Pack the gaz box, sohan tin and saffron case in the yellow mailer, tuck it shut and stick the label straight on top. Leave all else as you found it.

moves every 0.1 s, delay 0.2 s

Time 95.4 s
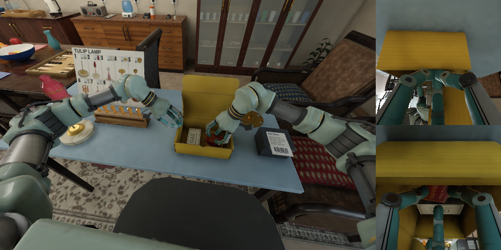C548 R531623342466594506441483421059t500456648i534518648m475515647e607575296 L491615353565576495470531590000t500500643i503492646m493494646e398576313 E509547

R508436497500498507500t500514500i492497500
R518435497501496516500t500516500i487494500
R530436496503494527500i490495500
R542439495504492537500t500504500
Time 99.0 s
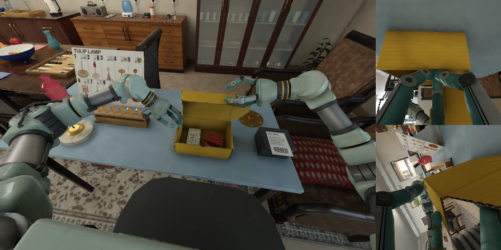C548 R541582356411534529501566425055t500463647i529515646m468517646e620590279 L491615354565576495470531590000t500500644i503492646m493494647e397576313 E509547

R499515500500505500500i508500500
R500508501500501500500
R502497501499497500500i505501500
R505485501498492500500m503503500
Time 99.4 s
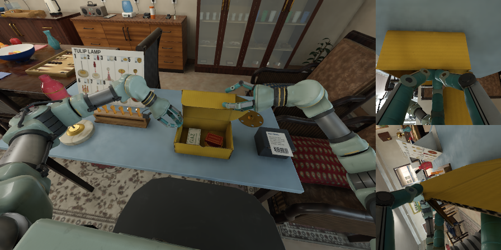C548 R541586356412534534496567426060t500463647i534516646m467522647e620593276 L491615353565576495470531590000t500500643i503492646m493494647e397576313 E509547

R510473501496488501500i503501501
R519468500492489502500i500501500m504500499
R528469499487494503500i499500500
R536472501479502502500i497500500m504499499
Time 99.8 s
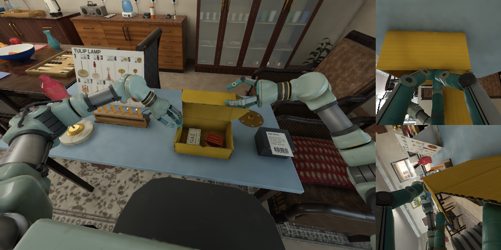C548 R543580356409534525503565424063t500463647i537518647m467524647e620589279 L491615353565576495470531590000t500500643i503492646m493494647e397576313 E509547

R541475505470509501500i496500500
R542482513464515501500m499497500
R539496521460520502500i497500500m497496500
R536511527460524503500
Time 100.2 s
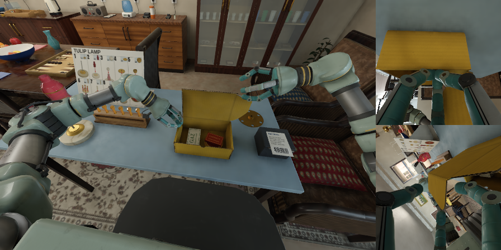C548 R556570357409538519497538408058t500463647i534518647m471522646e623575282 L491615353565576495470531590000t500500643i503492646m493494647e397576313 E509547

R534521531460527504500
R528530528460528504500
R519539520460528506500
R510543511464526506500
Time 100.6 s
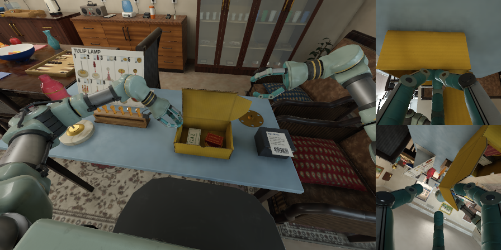C548 R568575367414545525469492405058t500463647i532518647m468519646e621570285 L491615353565576495470531590000t500500643i503492646m493494647e397576313 E509547

R504540505470522506500
R502529502479516504500
R500516500
R500507499
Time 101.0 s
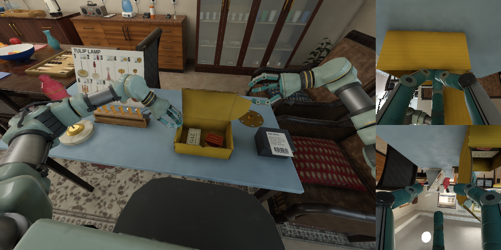C548 R570587370418549529449460424058t500463647i532518647m468519646e621574284 L491615353565576495470531590000t500500643i503492646m493494647e397576312 E509547

hold
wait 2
R496501496
R492501492
R489501488
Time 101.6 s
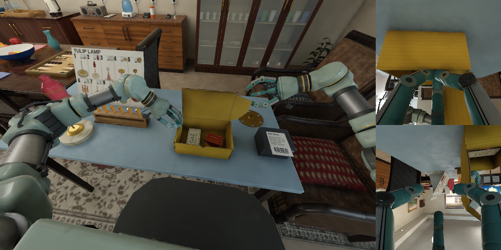C548 R570589370419550530446454429058t500463647i532518647m468519646e622576283 L491615353565576495470531590000t500500643i503492646m493494647e397576312 E509547

R490501485
R491501483e505508492
R492501482i500501500
R490501481
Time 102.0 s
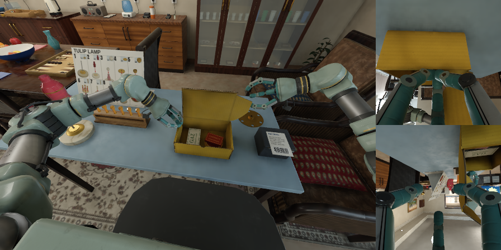C548 R568589367419550530446455429057t500463647i532517647m468519646e623577281 L491615353565576495470531590000t500500643i503492646m493494647e397576312 E509547

R488501480i501503500
R485501481i501504500
R483500483500499501500i502505501
R480493488503493504500
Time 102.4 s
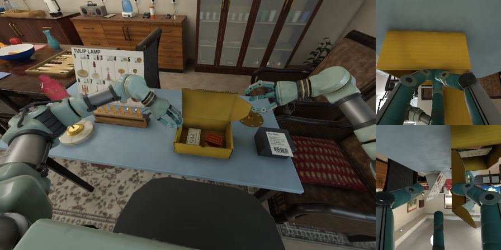C548 R565589360419550530446455429057t500463647i531516646m468519646e626580276 L491615353565576495470531590000t500500643i503492646m493494647e397576313 E509547

R478486493507486506500i501504501
R474481500510480507500
R473482506511479506500i500504500
R476487508508484504500
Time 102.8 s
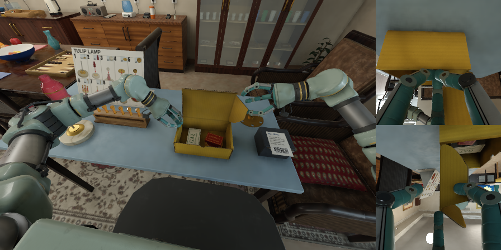C548 R559587357416547526452455425058t500463647i533518647m468519646e626582276 L491615353565576495470531590000t500500643i503492646m493494647e397576313 E509547

R481493507
R486499504i497503500
R490503500501500500500i496502500
R492506492505501499500i496501500
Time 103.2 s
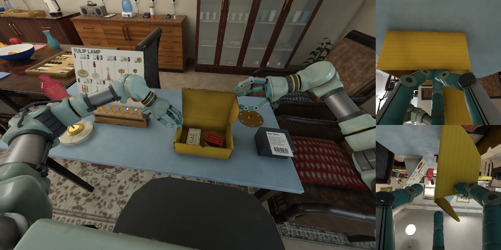C548 R551582358409540513471461413060t500463647i535520647m468519646e618580285 L491615353565576495470531590000t500500643i503492646m493494647e397576312 E509547

R494509484510500499500i496500500
R495511476515500498500i497500500
R496512473518499499500i499499500
R495512472519497499500
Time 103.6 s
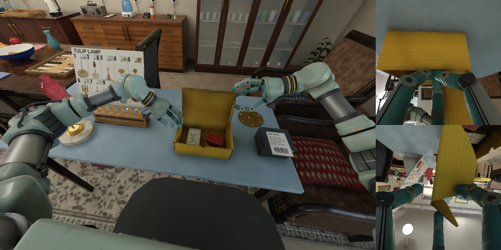C548 R548584356410540515470468410058t500463647i531521647m467519646e621583281 L491615353565576495470531590000t500500643i503492646m493494647e397576312 E509547

R495512474519494500500
R495512476519492500500i501499501
R495512477519492501500i502499501m503500501
R495513478520491500500 L501512496498500501500
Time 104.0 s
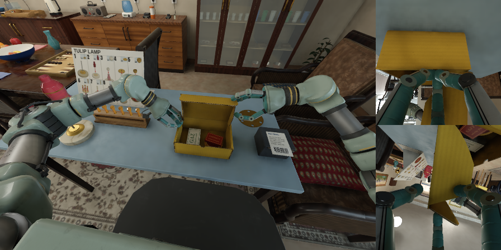C548 R547587347409537520474488404058t500463647i530519646m466518646e625589273 L491615353565576495470531590000t500500643i503492646m493494647e397576313 E509547

R495514478520491500500m505501500 L501512496498500499500
R496515479519491499500i502500500 L500513496498500495500
R496516480519492498500m505502499 L499514496498500491500
R497517481519493495500 L498514496498500488500
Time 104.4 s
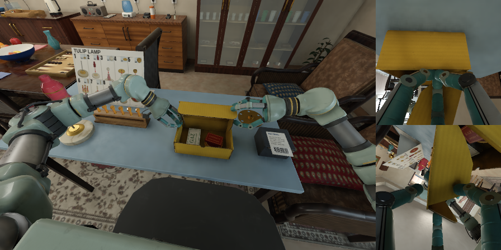C548 R545590340407533519483510402058t500463647i531518647m466517647e626594267 L491615353566575495470532590000t500500643i503492646m493494647e397577312 E509547

R497519481519495492500i501501500m505503499 L498514496497500487500
R498520482519497490500 L498514496497500487500i467526465
R498520483518499489500i500502500 L498514496497501488500
R498520486517499489500 L499514496498501491500
